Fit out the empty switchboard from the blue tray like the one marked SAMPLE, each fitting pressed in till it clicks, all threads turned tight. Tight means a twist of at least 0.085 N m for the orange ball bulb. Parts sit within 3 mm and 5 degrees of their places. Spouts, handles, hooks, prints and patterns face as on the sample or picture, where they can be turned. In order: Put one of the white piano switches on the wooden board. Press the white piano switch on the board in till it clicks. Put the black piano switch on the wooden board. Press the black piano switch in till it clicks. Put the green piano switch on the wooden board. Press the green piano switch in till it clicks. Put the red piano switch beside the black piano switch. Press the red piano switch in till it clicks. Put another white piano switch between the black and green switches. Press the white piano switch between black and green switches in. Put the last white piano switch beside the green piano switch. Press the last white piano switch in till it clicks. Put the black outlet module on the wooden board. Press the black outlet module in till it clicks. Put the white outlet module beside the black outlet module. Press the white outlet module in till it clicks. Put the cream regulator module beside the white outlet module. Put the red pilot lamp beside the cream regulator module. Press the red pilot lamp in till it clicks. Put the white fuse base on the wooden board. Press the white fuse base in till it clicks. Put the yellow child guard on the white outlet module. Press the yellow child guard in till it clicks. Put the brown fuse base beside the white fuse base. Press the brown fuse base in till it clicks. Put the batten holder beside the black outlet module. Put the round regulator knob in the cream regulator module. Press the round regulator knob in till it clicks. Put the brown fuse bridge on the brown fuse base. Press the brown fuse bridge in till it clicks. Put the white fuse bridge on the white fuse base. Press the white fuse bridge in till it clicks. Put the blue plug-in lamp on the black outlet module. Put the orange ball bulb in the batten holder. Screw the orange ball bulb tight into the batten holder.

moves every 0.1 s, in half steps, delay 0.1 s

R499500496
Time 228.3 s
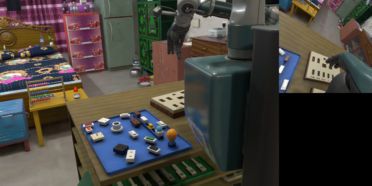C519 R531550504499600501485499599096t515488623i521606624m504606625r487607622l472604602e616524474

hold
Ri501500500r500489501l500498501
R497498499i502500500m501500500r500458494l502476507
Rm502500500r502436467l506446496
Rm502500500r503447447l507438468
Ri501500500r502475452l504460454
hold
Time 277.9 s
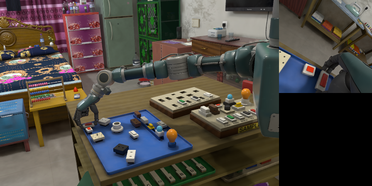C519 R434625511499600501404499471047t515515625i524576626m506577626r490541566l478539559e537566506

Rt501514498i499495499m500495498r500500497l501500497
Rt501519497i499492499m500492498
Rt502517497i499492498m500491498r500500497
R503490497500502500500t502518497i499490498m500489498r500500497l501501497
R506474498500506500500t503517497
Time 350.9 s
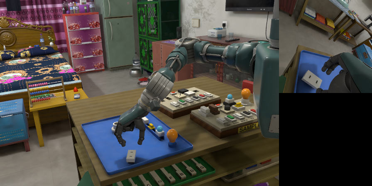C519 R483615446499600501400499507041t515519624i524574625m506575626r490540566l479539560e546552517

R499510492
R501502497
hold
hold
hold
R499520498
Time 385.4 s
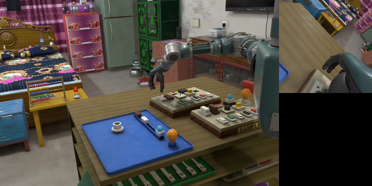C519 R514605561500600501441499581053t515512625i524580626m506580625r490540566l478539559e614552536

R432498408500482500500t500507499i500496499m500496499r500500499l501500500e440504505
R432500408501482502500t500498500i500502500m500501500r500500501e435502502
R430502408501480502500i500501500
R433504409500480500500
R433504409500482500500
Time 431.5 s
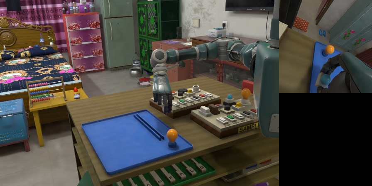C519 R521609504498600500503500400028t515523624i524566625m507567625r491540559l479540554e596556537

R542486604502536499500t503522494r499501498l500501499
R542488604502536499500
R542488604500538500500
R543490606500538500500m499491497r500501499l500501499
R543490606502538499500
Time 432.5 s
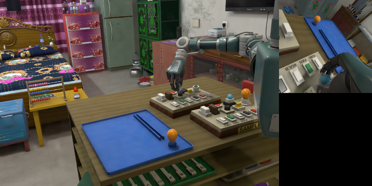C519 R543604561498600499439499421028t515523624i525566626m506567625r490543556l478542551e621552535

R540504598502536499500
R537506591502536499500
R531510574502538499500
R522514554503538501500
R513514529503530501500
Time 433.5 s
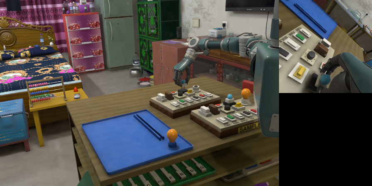C519 R553608587498600500411499454028t515523624i525566626m506567625r490543556l478542551e621553535

hold
hold
hold
R502496495
hold
hold
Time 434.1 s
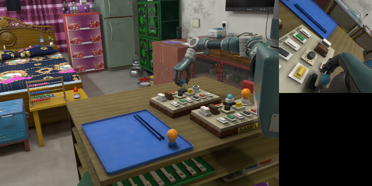C519 R553608587498600500411499454028t516523624i525566626m506567625r490543556l478542551e621553535

R501498497
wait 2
R501504497500502500500
R499510498
R499514498
R501514497
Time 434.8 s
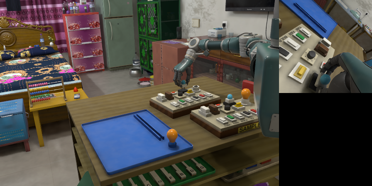C519 R553609587498600500411499454028t516523624i525566626m506567625r490543556l478542551e621553535

R503516497
R503516497
R501512497
hold
hold
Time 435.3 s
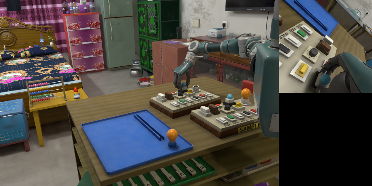C519 R553613587498600500411498454028t516523624i525566626m506567625r490543556l478542551e620554535

R501502497t502526492i497485495m499489496
R501506497t504537485i496480492m499484493
R503516497t504538485i496479492
R504526499t504540484i497477492m499482493
R504534501t504541482i497476491m499481492
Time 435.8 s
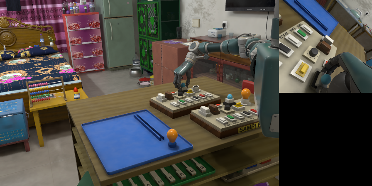C519 R553613587498600500411498454027t516524624i523566626m506566624r490543556l478542551e620554535

R505544502t504540483i498477492
R506544504501500496500t503538484i498478492m500482492
Rt503537485m500482493
hold
hold
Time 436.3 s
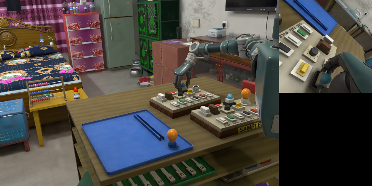C519 R553614587497600501411497455027t516525623i525566625m506567624r490543556l478542551e619554535

R502524499t504540483i496476491m499481492
R499508496t502532489i497482494m499485494
R499502496t501511498i499494499m500495499
R501498496t500499500i500501500m500501500
Ri500501500m500501500
Rt500499500i500502500m500502500
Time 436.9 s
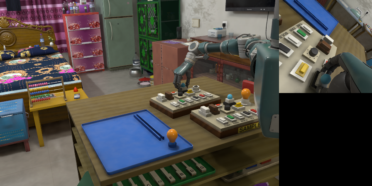C519 R553614587499600500411499455029t517523624i524567626m506568625r490543556l478542551e620554535

R501498496t500498500i500502500m500502500
R501492497t500497500i500503500m500503500
R501476497t499492500i500510500m500509500r500499502l501498502
R501460491500498500500t499490500i500512499m500511500r500498506l501498506
R495448470500490500500t499493500r500499505
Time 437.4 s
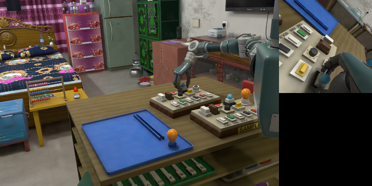C519 R553612587499600501411499455038t516519624i524572626m506572625r490543556l478541551e620554535

R488450445500480500500r500499503l500499503
R480462416500472500500i499501500r500498503l500500502
R475478396500466500500r500499505l500500502
R473488384500462500500
R472492382498462501500r500500502l500500502
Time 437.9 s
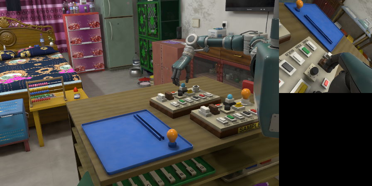C519 R550602572499600501421500439054t515512624i524582625m506581625r490540563l479539557e626551534

R472496382498462501500r500500501
R472496382498464501500m500501500
R472498382498464501500
R470498383498462501500
R471500385500462500500
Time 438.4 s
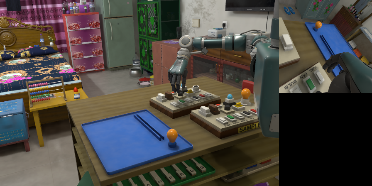C519 R542601543499600501444500417055t515512624i523582625m506582625r490540566l478539559e627550533

R472502382500462500500
R472502382498464501500
R473504384498464501500
R473504384500464500500e441512513
R473506384500462500500e429510511
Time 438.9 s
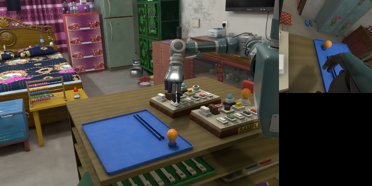C519 R535602514499600500474500403055t515512624i523582625m506582625r490540566l478539559e618554536

R471506385500462500500
R471510385498464501500
R473512384498464501500
R474514386500464500500
R474518394500462500500
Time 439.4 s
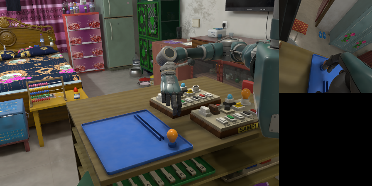C519 R527604486499600500506500400055t515512624i523582625m506582625r490540566l478539559e598558537

R479520406500462500500
R485524429498464501500e420516478
R491524452498466501500
R496518478499478503500
R499510492
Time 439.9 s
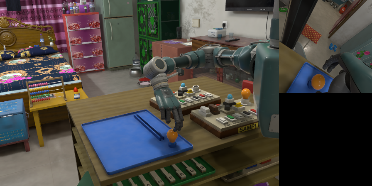C519 R522610465499600500538500407055t515512624i523582625m506582625r490540566l478539559e575563533

hold
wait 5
R502500499
hold
hold
hold
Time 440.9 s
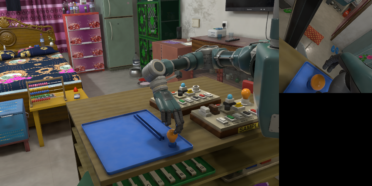C519 R522611465498600499541500409055t515512624i523582625m506582625r490540566l478539559e574564532

R499520498502500499500
R499540496
R501542496
R501528497t500503500i500497500m500498500
Rt500509500i500492500m500492500
Rt500502500i500499500m500498500
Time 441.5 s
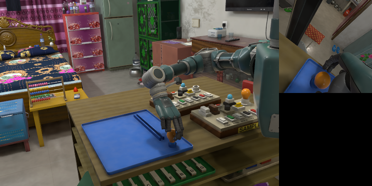C519 R521618464499600500541500409054t515512624i523581625m506582625r490540566l478539559e574567531

R499498498t500506500i500498500m500498500r500500499l501500499
Rt500500501i500498500m500499500r499500500l501500500
Rt500504500i500495500m500496500
Rt500504500m500496500l500500501
Rt500505500i500496500m500496500
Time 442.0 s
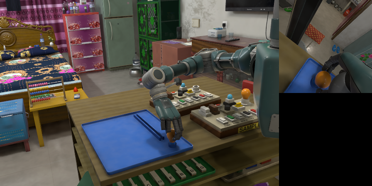C519 R521619465499600500541501409042t515518625i523575625m506576625r490540566l479539559e574567531

Rm500496500
Ri500498500m500499500r501500499
R501498497t500508498i500496499m500498499r501500497l500500497
R501490497t501512497i499495499m500497499l501500497
R501474497m500496499r500500497
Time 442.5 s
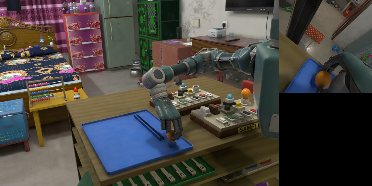C519 R521618465499600500541501409037t515521625i524573625m506573625r490540565l479539559e574567531

R505458509500506500500t501512498i499492499m500494499r500500497l501501497
R515446531500518500500
R526444559500528500500r500500497
R536452583500532500500r500500497l500500498
R541464596500534500500
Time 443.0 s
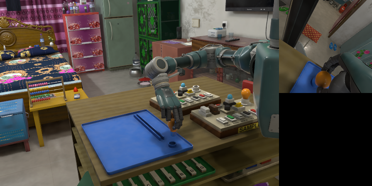C519 R524608470499600500531500405034t515522624i524572625m506572625r491540561l479540555e582562534

R543472599500532500500r500501497l500500498
R543476599502532499500
R541478602502532499500
R543482601500534500500r499501499l500501499
R542484604500534500500
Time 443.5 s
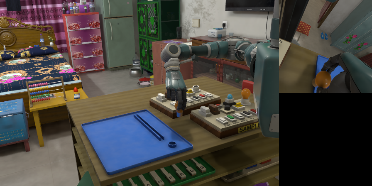C519 R534601496498600500503500400034t515522624i524572625m506572625r491541557l479540552e609556537

R543486601500532500500
R541486602502532499500r500501499l500501499
R543488601502532499500
R544490603502534499500
R544492603500534500500e540492488
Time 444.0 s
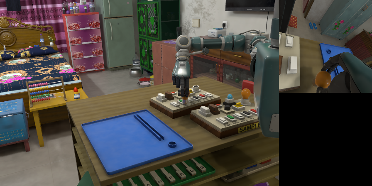C519 R544598520498600500477500403034t515522624i524572625m506572625r490542556l478542551e628550533

R543492601500532500500e531498491
R541492602500532500500
R542492604502532499500
R544496603502532499500
R543496601502534499500
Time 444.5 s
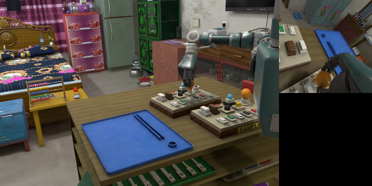C519 R556596549498600500448499415034t515522624i524572625m506572625r490542556l478542551e635548530

R543498601502534499500
R543500601502532499500
R542502598502532499500
R537506591502532499500
R531510574502534499500
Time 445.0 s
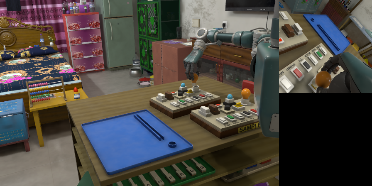C519 R567596576498600500425499433034t515522624i524572625m506572625r490542556l478542551e633549531

R522514554502534499500
R513512531502528499500
R507508512
R503504501
hold
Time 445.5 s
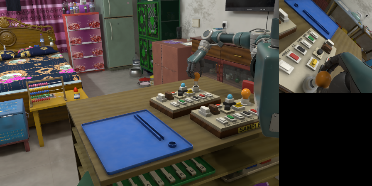C519 R572599589499600501412499453034t515522624i524572625m506572625r490542556l478542551e632549532

hold
hold
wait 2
R501496496
hold
hold
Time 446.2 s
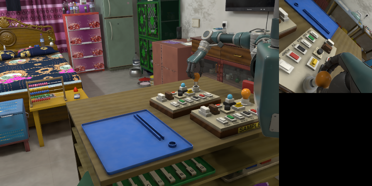C519 R572599589499600501412500453034t515522624i524572625m506572625r490542556l478542551e632549532

R501498496
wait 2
R503500497498500501500
R503504497497502503500
R501508497
R501512497
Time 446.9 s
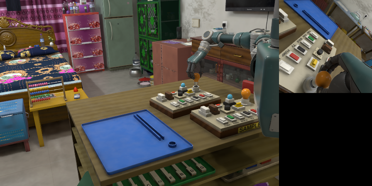C519 R572600588498600500411498454034t515522624i524572625m506572625r490542556l478542551e632549532

R501522496t502512498r500501500
R501530496
R501522497
R501508497
hold
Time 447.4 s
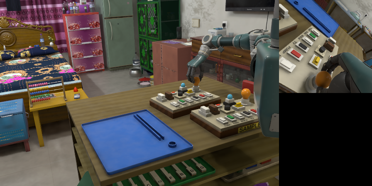C519 R572605589498600500411498454034t516522624i524572625m506572625r490543556l478542551e631549532

hold
R501500496499542498500
R501500496499586498500e577476466
R504498494497610499500
R502500495498610501500
R501500496498600501500
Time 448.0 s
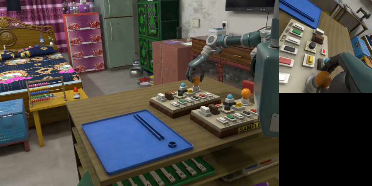C519 R572605588499600499400499498034t515523624i524572625m506572625r490543556l478542551e643545526

R501500496500588500500
R501500496500578500500
R501500496499570498500
R499500496499564498500
R499500496499562498500e477462502
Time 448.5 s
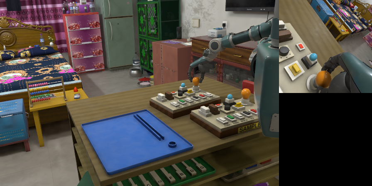C519 R572605588498600499422499563034t515523624i524572625m506572625r490543556l478542551e649531520

R498500494499566498500e481486507
R499500496497574499500
R499500498499586498500
R499500498499598498500
R497500499499608498500t502510498i499493499m500496499
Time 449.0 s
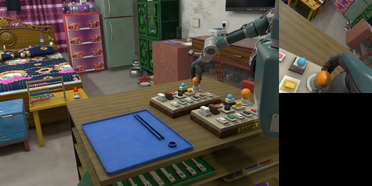C519 R572605588498600499470501595034t515523624i524572625m506572625r490543556l478542551e644526521

R498500501499612498500t501508498i499494499
R500500500499612496500t501504500i500498500m500499500
R500498500497610497500t500501500i500501500m500501500
R499498498497582499500t501500500i500502500m500502500
R501496497499542498500t501499500i500503500m500502500
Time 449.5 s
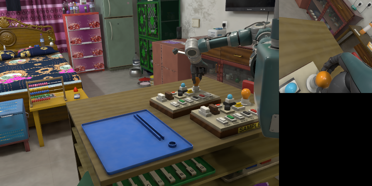C519 R572605588497600500565502576036t515521625i524572626m506572625r490543556l478542551e631543532

R503490497499508498500t501498500i500503500m500502500
R503484497500490500500t500495500i500505500m500504500
R501486497500458500500t500493499i500505500m500506500r500498503l500499501
R501494497502420499500t500495500r500498506l501498505e556428471
R503498497503396501500m500502500r500499505l500498504
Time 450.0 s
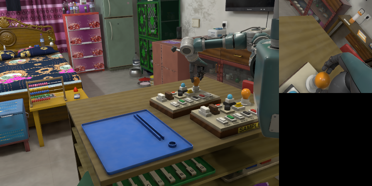C519 R572604588498600499570502572046t515517625i524578626m506578625r490542556l478542551e629545532

R502498495501390502500r500499503l501498506
R502498495501390502500r500500502
R501498496501390502500r500500502l501500504
R501498497501400504500r500500502l500500502
R502496499501414504500r500500502e527494482
